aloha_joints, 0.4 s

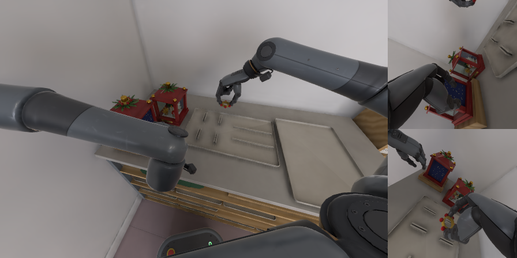R joints 66 88 -52 110 116 -61 -21, 561 -232 204, -1 3 -100, 53 85 2, 17, tips 17 21 123, 25 66 124, 6 44 65, -13 42 58. L joints 101 48 -90 135 -147 106 -91, 460 59 145, 52 39 -76, -85 23 -46, 17, tips 17 -23 124, 25 -69 125, 6 -44 75, -13 -40 67. Torso joints 545. Base. Camera 129 -15 521, 68 -13 -72, -18 -98 0
[1.761, 0.832, -1.578, 2.360, -2.559, 1.847, -1.581, 0.17, 0.017, -0.023, 0.124, 0.025, -0.069, 0.125, 0.006, -0.044, 0.075, -0.013, -0.040, 0.067, 1.148, 1.535, -0.906, 1.928, 2.017, -1.059, -0.365, 0.18, 0.017, 0.021, 0.123, 0.025, 0.066, 0.124, 0.006, 0.044, 0.065, -0.013, 0.042, 0.058, 0.545, 0.000, 0.000, 0.000]

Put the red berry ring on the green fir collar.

[1.761, 0.833, -1.578, 2.361, -2.559, 1.847, -1.580, 0.17, 0.017, -0.023, 0.123, 0.025, -0.069, 0.125, 0.006, -0.044, 0.075, -0.013, -0.040, 0.066, 1.315, 1.254, -0.997, 1.797, 1.698, -1.079, 0.054, 0.03, 0.018, 0.029, 0.122, 0.024, 0.061, 0.123, 0.006, 0.044, 0.065, -0.013, 0.041, 0.059, 0.545, 0.000, 0.000, 0.000]
